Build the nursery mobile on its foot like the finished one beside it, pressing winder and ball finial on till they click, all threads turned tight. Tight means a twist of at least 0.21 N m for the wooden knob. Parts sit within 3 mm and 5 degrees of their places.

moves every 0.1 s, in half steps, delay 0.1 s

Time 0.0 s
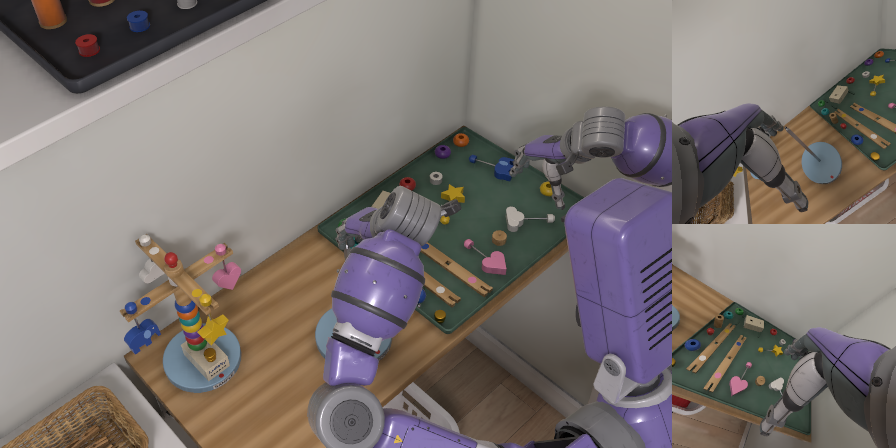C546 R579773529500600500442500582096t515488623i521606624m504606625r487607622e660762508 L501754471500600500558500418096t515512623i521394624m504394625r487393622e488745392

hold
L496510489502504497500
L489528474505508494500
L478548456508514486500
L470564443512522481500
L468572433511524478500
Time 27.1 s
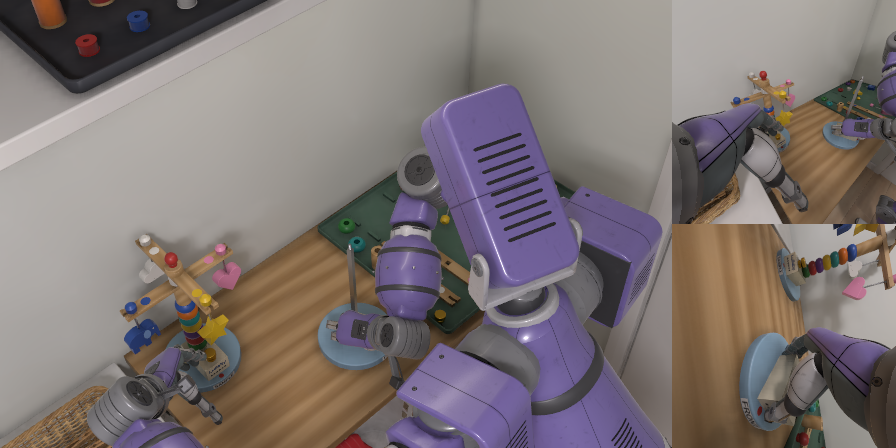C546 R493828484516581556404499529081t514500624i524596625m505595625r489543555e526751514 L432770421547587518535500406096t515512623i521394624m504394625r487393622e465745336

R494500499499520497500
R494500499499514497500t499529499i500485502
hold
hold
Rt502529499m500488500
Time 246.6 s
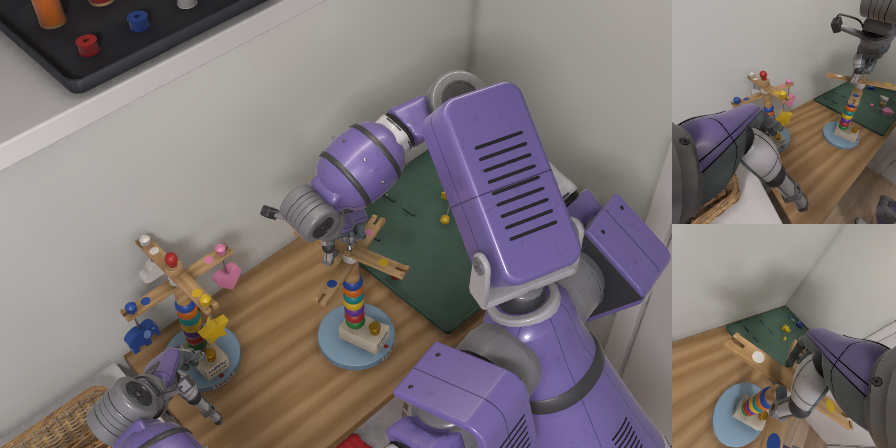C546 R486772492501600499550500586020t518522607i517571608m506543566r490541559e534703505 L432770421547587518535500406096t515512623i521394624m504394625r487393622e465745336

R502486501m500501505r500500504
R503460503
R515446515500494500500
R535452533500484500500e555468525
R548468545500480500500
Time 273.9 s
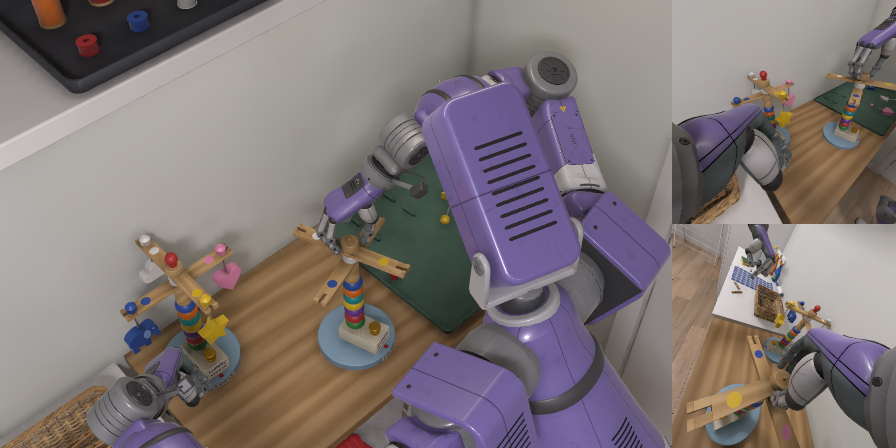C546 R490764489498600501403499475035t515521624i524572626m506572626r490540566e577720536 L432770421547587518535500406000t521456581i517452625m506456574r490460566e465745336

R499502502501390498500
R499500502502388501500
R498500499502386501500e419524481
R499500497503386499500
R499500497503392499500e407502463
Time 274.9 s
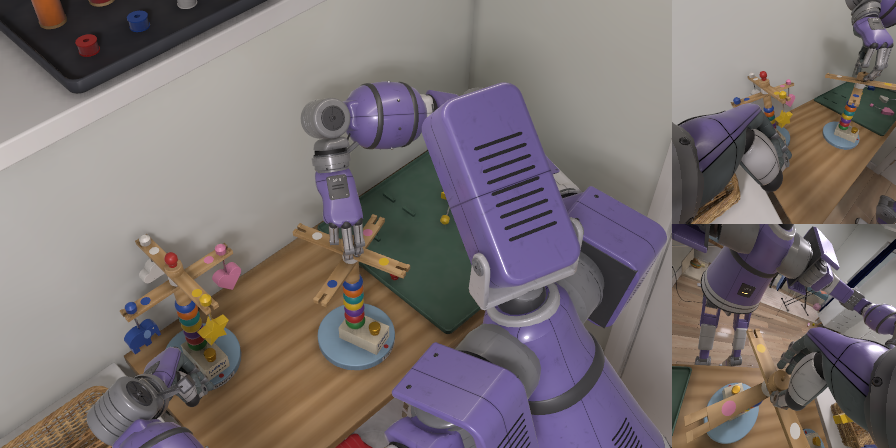C546 R490763489498600499518500402035t515521624i524572626m506572626r490540566e549734532 L432770421547587518535500406000t521456581i517452625m506456574r490460566e465745337

R500502500t500505500i500493500m501495500
R502500501502502501500i500493500m500495500
R502500501500504500500t500505500i500493499m500494500
R502500501500506500500t500499500i500498499m500497500
R499500502500508500500t501505499i499495499m500497499
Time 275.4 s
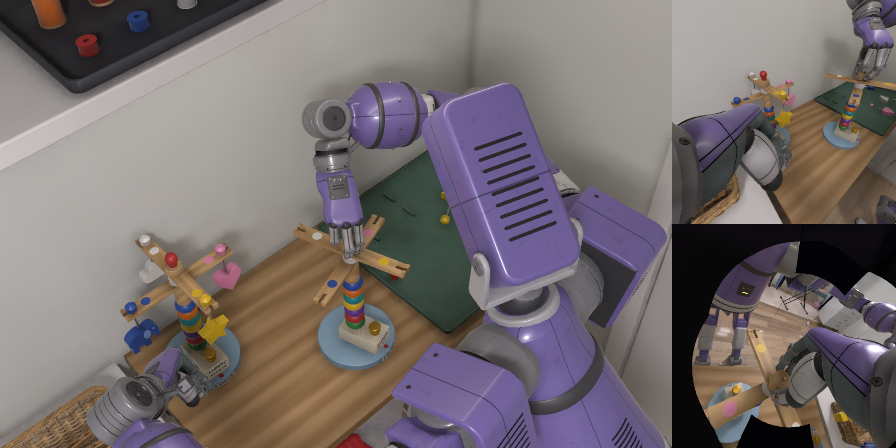C546 R490764489498600500516500401027t514524625i524565626m506567626r490540566e550734532 L432770421547587518535500406000t521456581i517452625m506456574r490460566e465746337

R499500502500516500500t502512497i499494498m500496497r500500497
R501500503500550500500t502516496i499491498m500494497
R501500503500586500500r500500497e575490529
R502500501498608499500r500500497
R502500501497612501500t503513497i498491497m499493498r500500497e591470521
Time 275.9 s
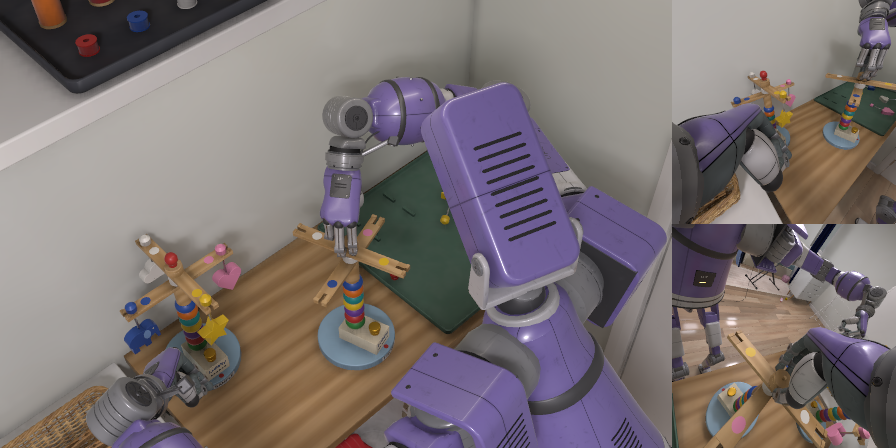C546 R489764490499600501472501404024t514526624i525565626m507567625r490540563e558734535 L432770421547587518535500406000t521456581i517452625m506456574r490460566e465745337

R502500501497610501500r500500497
R500500500497608501500
R500500500497604501500r500501497
R502500501497602501500
R502500501497602501500e496444480
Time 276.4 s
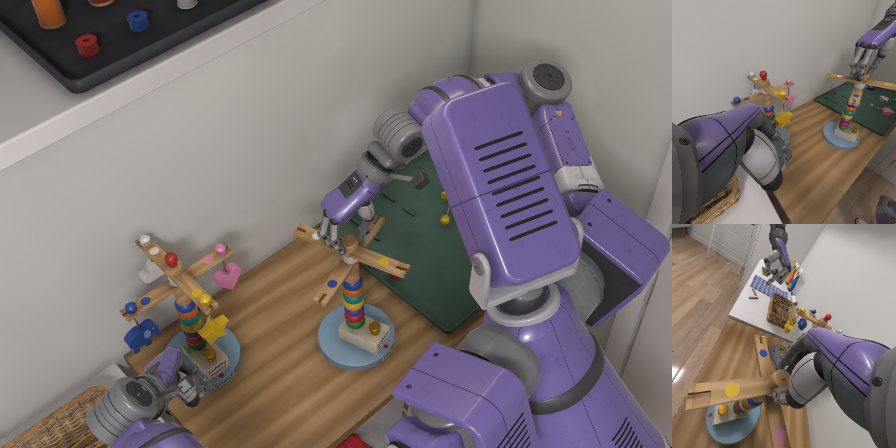C546 R490764490499600500405499468024t514526624i525565626m506566625r490541558e575725538 L432770421547587518535500406000t521456581i517452625m506456574r490460566e465745336

R500500500499606502500r500501499
R500500500500606500500
R500500500500608500500e427438452
R500502500500612500500t503513497r500501499
R500500500500612500500e415448436
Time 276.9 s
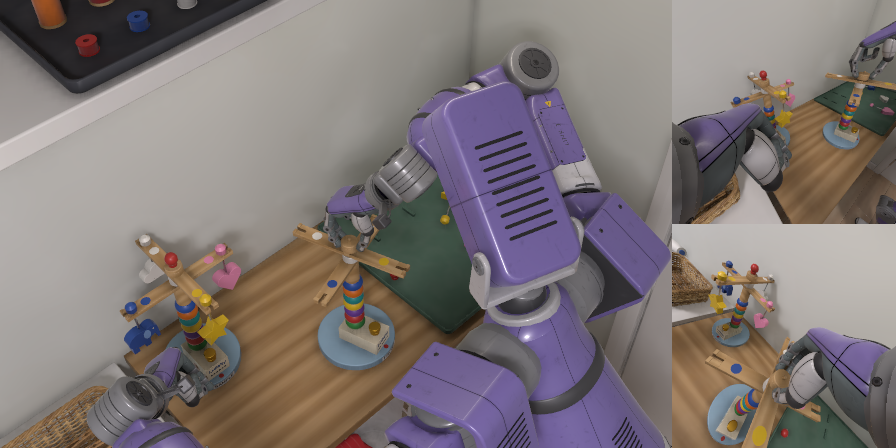C546 R490764490499600499420499560024t514526624i525565626m506566625r490542557e566710530 L432770421547587517535500406000t521456581i517452625m506456574r490460566e465745337

R500502500500612500500
R500500500501614498500e417470430
R500502500499614497500e428476431
R500502500498614499500e442474428
R500502500500612500500
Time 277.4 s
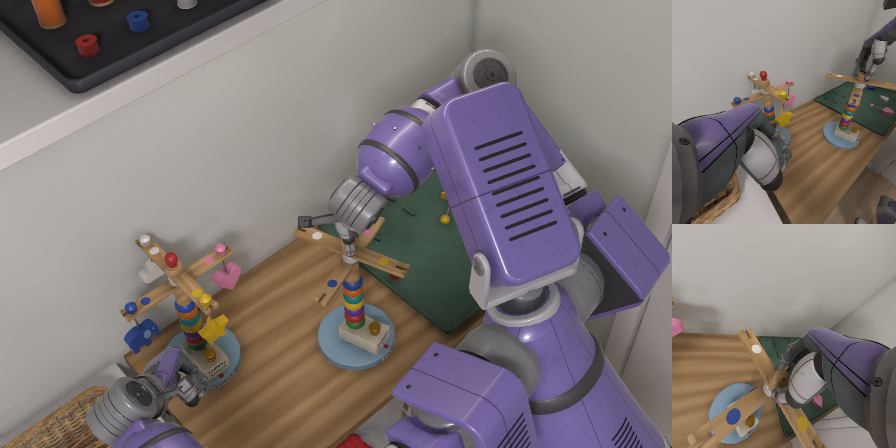C546 R490764490499600499499501600024t515526624i525565625m506565625r490543556e545700513 L432770421547587518535500406000t521456581i517452625m506456574r490460566e465745336

R500500500500612500500e458488442
R500502500498590499500
R500500500500548500500
hold
hold
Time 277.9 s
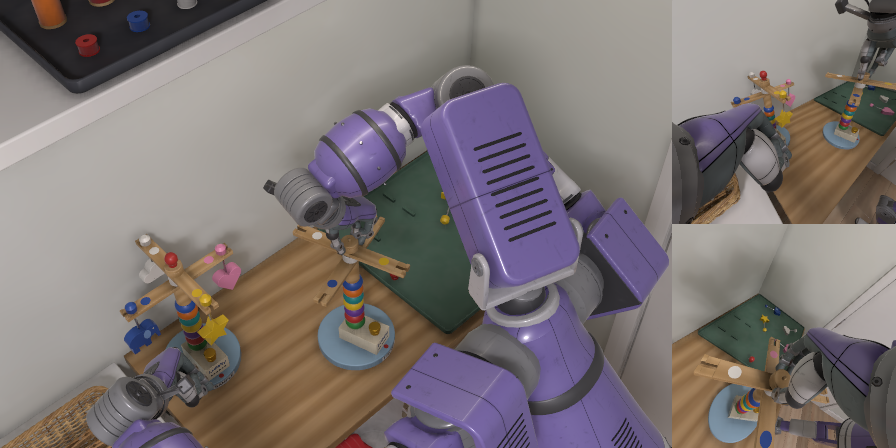C546 R490764490499600500572501569024t515526624i525565625m506565625r490543556e536698502 L432770421547587518535500406000t521456581i517452625m506456574r490460566e465746337

hold
R500500500500496500500t501508498i499495499m500497499e503494497
R500500500500486500500t500501500i500499500m500499500e505492498
R500500500500448500500t500499500i500501500m500501500
R499500502500410500500t500498500i500501500m500502500
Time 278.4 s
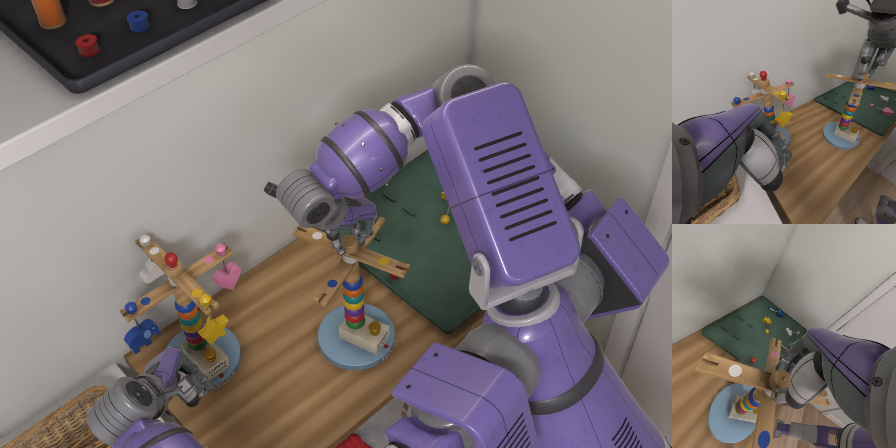C546 R490764490499600500567501575025t515525624i525566626m505565625r490543556e536697502 L432770421547587518535500406000t521456581i517452625m506456574r490460566e465745337

R500500500502392501500t500498500i500502500m500503500e548484535
R500498500502388501500t500498500i500503500m500503500
R500498500502386501500t500497500i500504500m500503500
R502500501502388501500t500498500i500504500m500503500r500499502
R502500501502386501500t500499500i499503500r500499505e576548585
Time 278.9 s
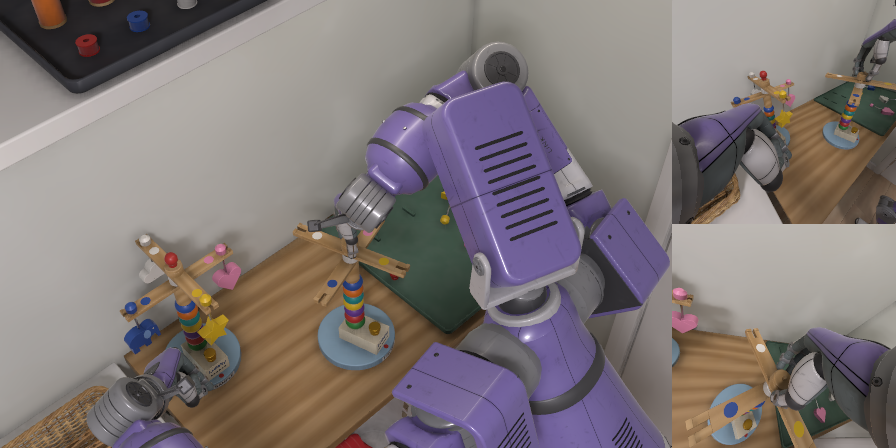C546 R489764490499600500485500599032t515522624i525569626m506569625r490543556e549696512 L432770421547587518535500406000t521456581i517452625m506456574r490460566e465745336

R500500500503388499500m501502500r500499505
R500500500501390498500r500499506
R500500500500390500500r500499505e583560559
R501500503500392500500r500499504
R501500503500394500500
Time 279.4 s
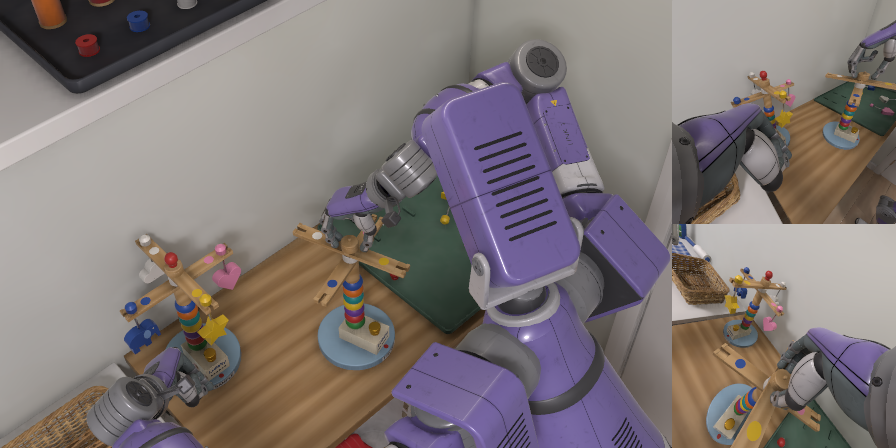C546 R490764489499600501404499529036t515521624i524572626m506572625r490541564e569709531 L432770421547587518535500406000t521456581i517452625m506456574r490460566e465745337

R499500502500398500500
R497500501500402500500
R497500501500398500500e477576518 Le499500502
R497500501500392500500
R499502502501388498500
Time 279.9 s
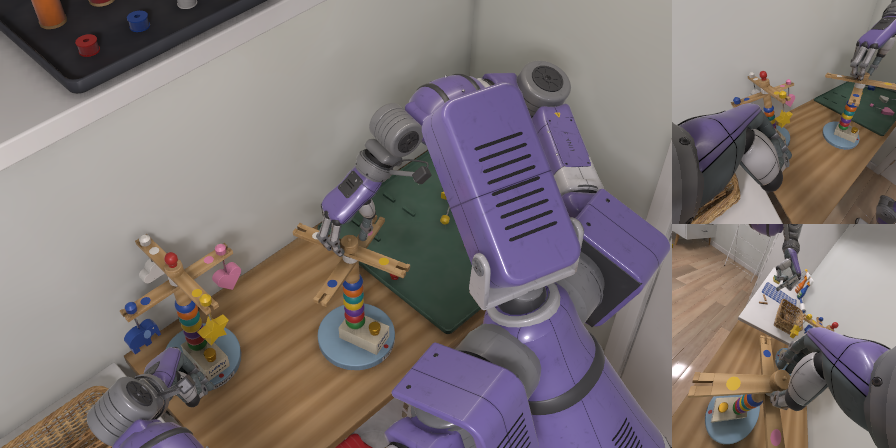C546 R490764490499600500419499441036t515521624i524572626m507572625r490540565e575726538 L432770421547587518535500406000t521456581i517452625m506456574r490460566e465745337

R500500500502386501500
R499500497502386501500
R498500499503386499500e400512464
R498500499503410499500e423492466
R500500500503456499500
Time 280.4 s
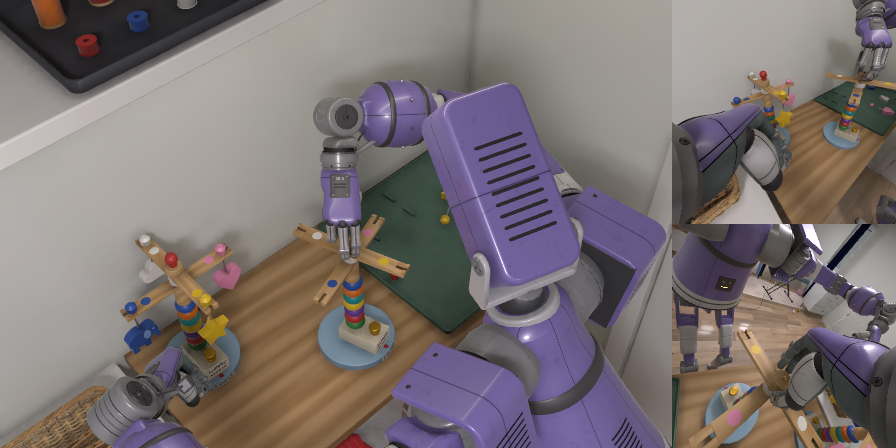C546 R489764490498600499507499400036t515521624i524572626m507572625r490540565e554736534 L432770421547587517535500406000t521456581i517452625m506456574r490460566e465746337

hold
R502502501
R500500500500500500500
hold
hold
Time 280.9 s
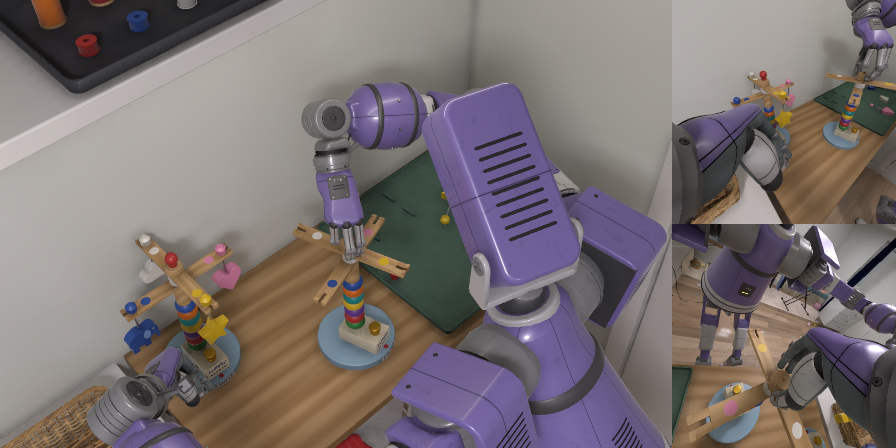C546 R490764490498600500518500402036t515521624i524572626m507572625r490540565e550735532 L432770421547587518535500406000t521456581i517452625m506456574r490460566e465746337

R500500500t500505500i500494500m500495500
R498500499502502501500
R498500499500504500500t500505500i500494500m500495500
R498500499500506500500t500499500i500494500m500495500
R500500500500508500500t500499500i500499500m500495500
R500500500500518500500t500504499i499497499m500499499
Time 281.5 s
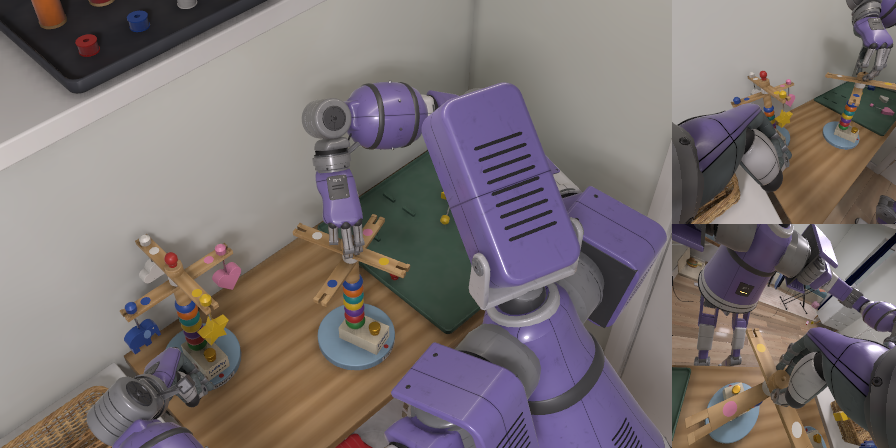C546 R489764489498600500516500401027t515524625i524566626m507567626r490540565e550735532 L432770421547587518535500406000t521456581i517452625m506456574r490460566e465746337

R499502502500554500500t501511498i499495498m500498498r500500498
R501502503498590499500t501515497i499493498m499496498r500500497e578490531
R502500501498606499500t502512498i499494499
R502500501497610501500t503512497i499493498r500500497e589470520
R500500500497608501500t504513497i498492498m500494498r500500497
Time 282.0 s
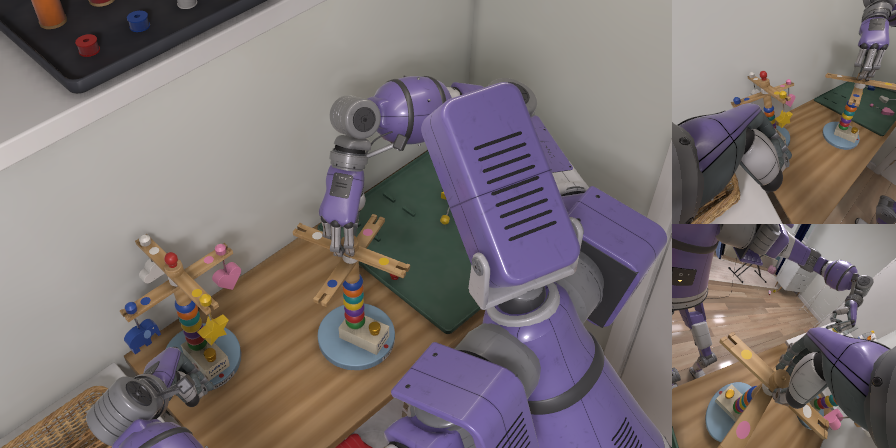C546 R489764490499600501460500408025t513526624i524566626m506566625r490540563e563733537 L432770421547587518535500406000t521456581i517452625m506456574r490460566e465745337

R501500498497606501500
R501500498497602501500i498491498r500500497
R501500498499602502500
R501500498499604502500i499491497r500501497e494440480
R501502498499606502500
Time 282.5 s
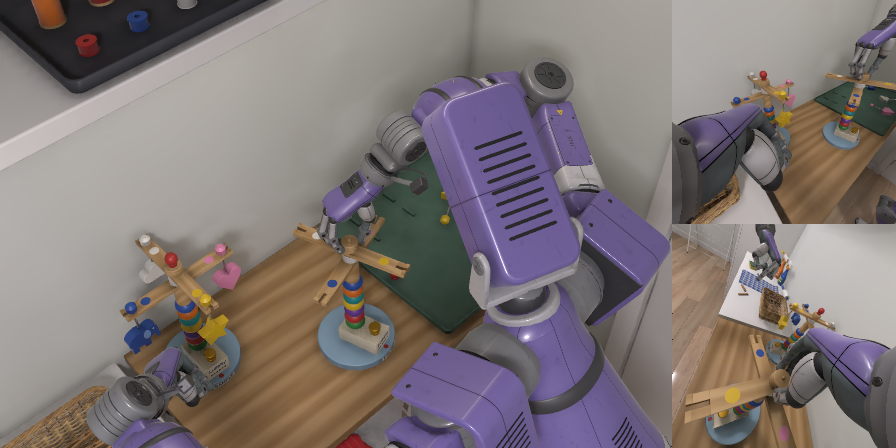C546 R489764490499600500405499470024t514526624i524566626m506566625r490540559e576722537 L432770421547587518535500406000t521456581i517452625m506456574r490460566e465745337

R499502497498608499500
R499500497498608499500t504513497r500501499e424438450
R498500499500610500500
R498500499500614500500e410448431
R498502499501614498500
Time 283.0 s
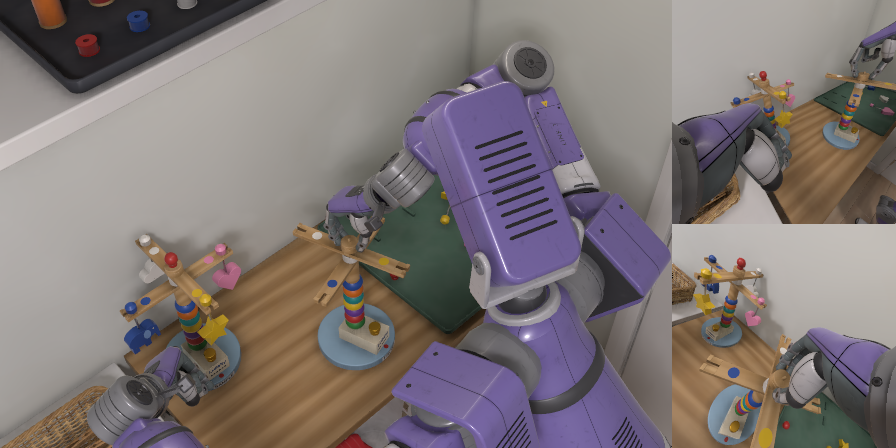C546 R490764490498600499428500569024t513526624i524566625m506566625r490542556e561707527 L432770421547587518535500406000t521456581i517452625m506456574r490460566e465745337

R498500499501612498500
R498502499501610498500e429476429
R498502499501612498500t506514497r499501500e443470426
R500500500501614498500
R500500500500614500500e457490444
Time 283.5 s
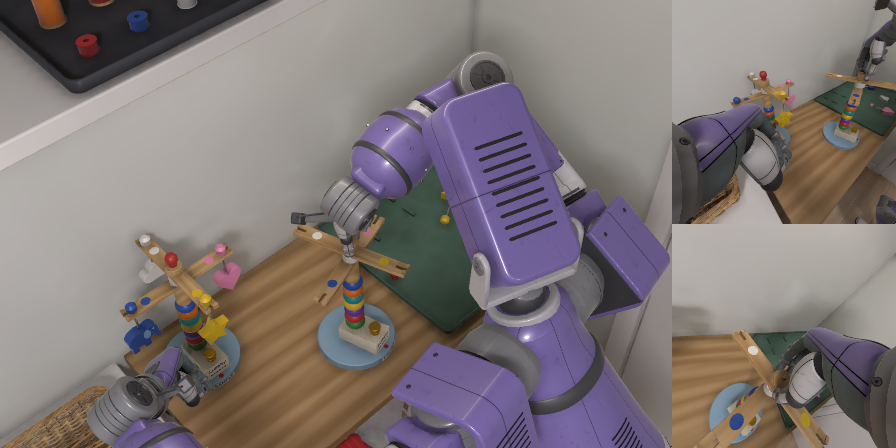C546 R490764490498600499520501598024t513526624i524565625m506566625r490542556e542699510 L432770421547587517535500406000t521456581i517452625m506456574r490460566e465745337

R498502499498586499500
R498500499500546500500
hold
hold
hold
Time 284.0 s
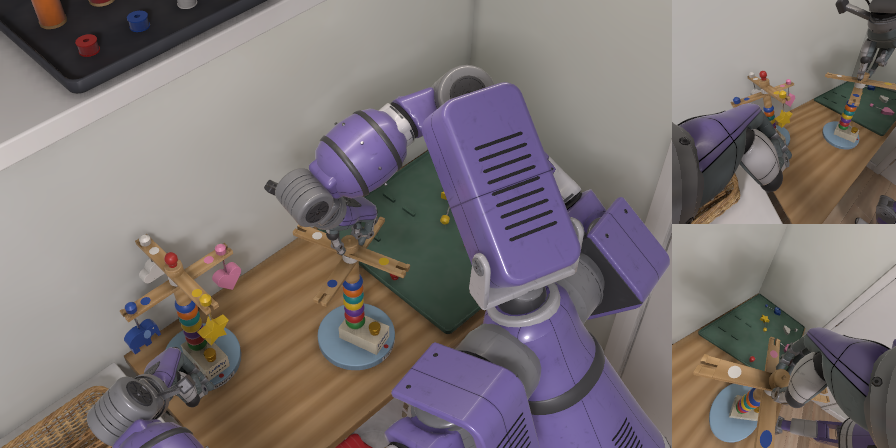C546 R490764489498600500573502569024t515526624i524566625m506565625r489543556e536698502 L432770421547587518535500406000t521456581i517452625m506456574r490460566e465746337

R497500501499496497500t502507498i499495499m500497499e501494494
R497500501499486497500t500499500i500499500m500499500e504492495
R499500502500448500500i500501500m500501500
R499500502502410501500t500499500i500502500m500502500
R498498499503392499500t500498500i500503500m500502500
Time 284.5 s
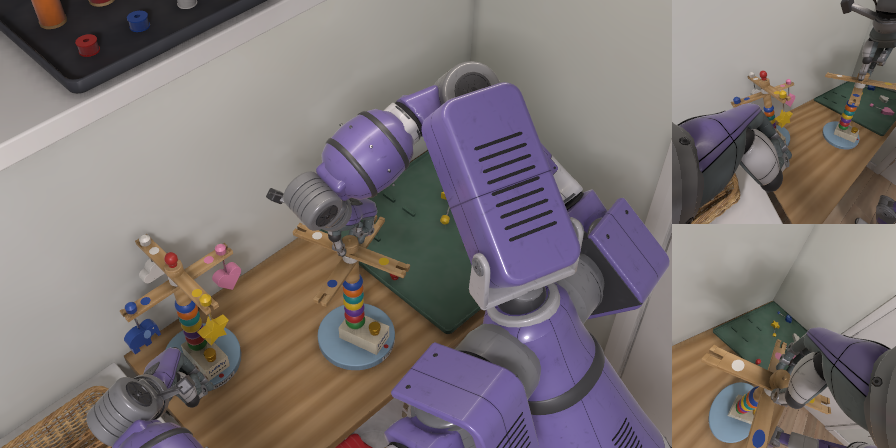C546 R489764490498600500553501585027t515524624i524567625m506567625r489543556e538697503 L432770421547587518535500406000t521456581i517452625m506456574r490460566e465745337

R501498498503388499500t500498500i500503500m500503500e555492544
R501498498502390501500t500497500i500503500m500504500
R500500500500386500500i500503500r500500501e570524573
R502500501501386498500r500498505e573548586
R501500503502388501500r500499505
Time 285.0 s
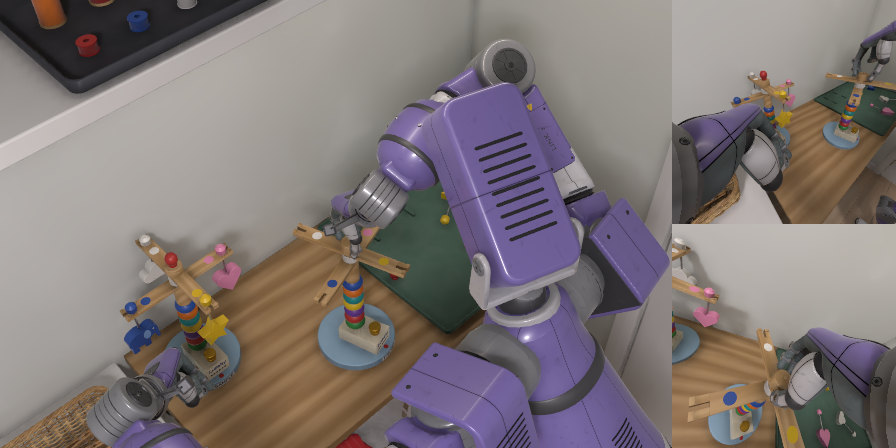C546 R489764489498600500465500594034t515521624i524571626m506571625r489543556e552697516 L432770421547587518535500406000t521456581i517452625m506456574r490460566e465745337

R499500502502388501500r501499505
R500502500502390501500m501500500r501499505e581560558
R500500500500390500500
R501500503500394500500r500499503
R499500502500400500500
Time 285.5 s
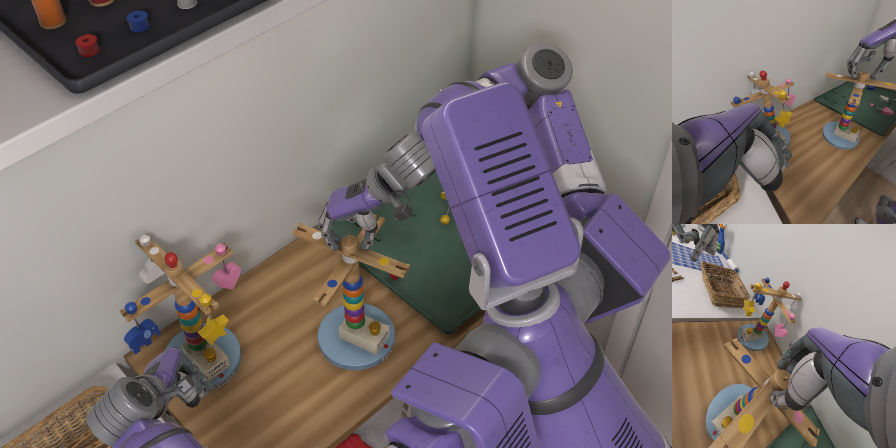C546 R490764489499600500400499510036t515521624i524572626m507572625r490541565e573713533 L432770421547587518535500406000t521456581i517452625m506456574r490460566e465746337

R497500501500402500500
R497500501501398498500e477576518 Le499500502
R499500502501392498500
R499502502501390498500
R498500499502386501500
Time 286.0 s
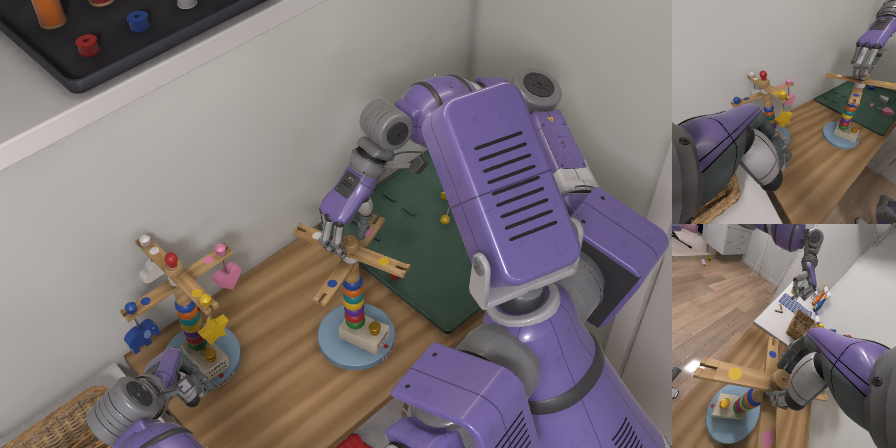C546 R490764490499600500425500434036t515521624i524572626m507572625r490540566e572730538 L432770421547587517535500406000t521456581i517452625m506456574r490460566e465746337

R499500497502386501500
R501500498502384501500e402514465
R500500500501410498500e425494466
R498500499503456499500
hold
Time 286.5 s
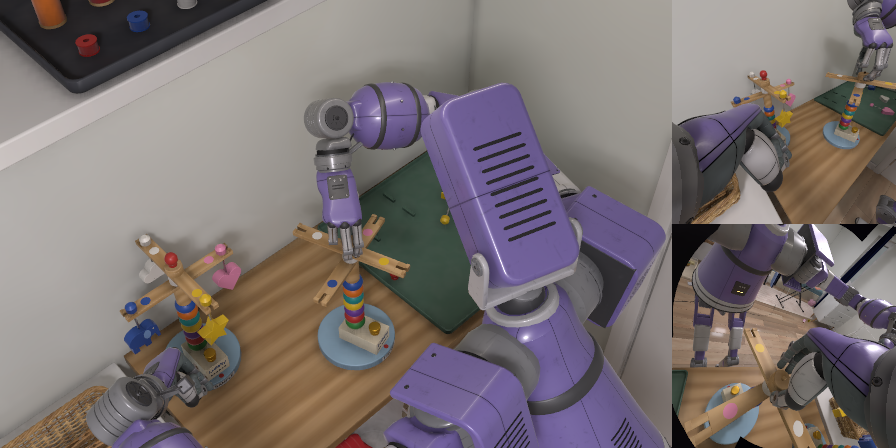C546 R489764489498600499516499401036t515521624i524572626m507572625r490540566e551736533 L432770421547587517535500406000t521456581i517452625m506456574r490460566e465746337

hold
hold
R502502501t500505500i499494500m500495500
R502502501500502500500
R502500501500504500500t500505500i500494500m500495500
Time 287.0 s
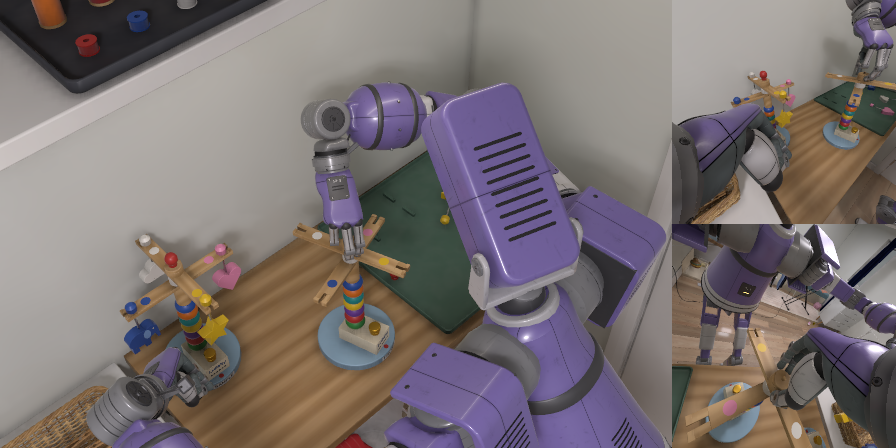C546 R490764490498600500518500402031t515523624i524569626m507569625r490540566e549735532 L432770421547587518535500406000t521456581i517452625m506456574r490460566e465746337

R500500500500506500500t499500500i500494500m500495500
R500500500500508500500t500503499i500498499m500498499
R499500502500518500500t501509498i499497499m499497499r500500498
R501500503500554500500t502515496i499495498m499495497r500500497e546496520
R501500503498590499500t502515496i499494498m499494497
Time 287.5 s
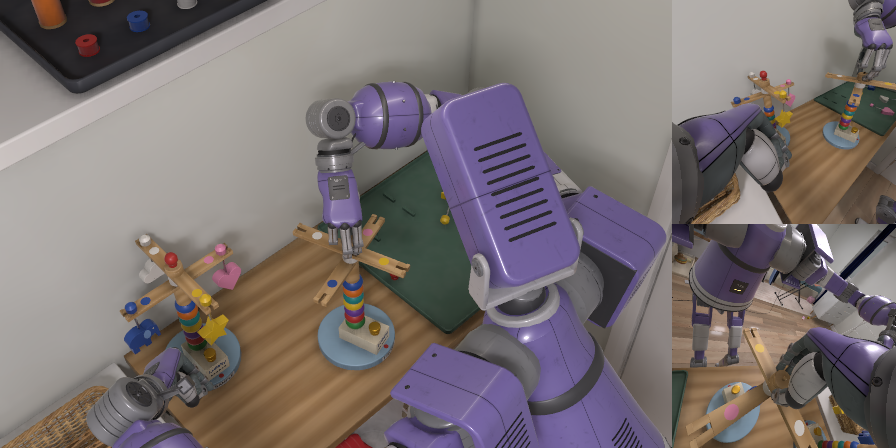C546 R490764490498600500510500401027t515525624i524566625m507567625r490540565e551735533 L432770421547587518535500406000t521456581i517452625m506456574r490460566e465746337

R502500501497606501500t502514497i499492498m500493498r500500497e593478528
R500500500497610501500r500500497
R500500500497610501500
R500500500497602501500m500492497r500500497
R500500500497600501500
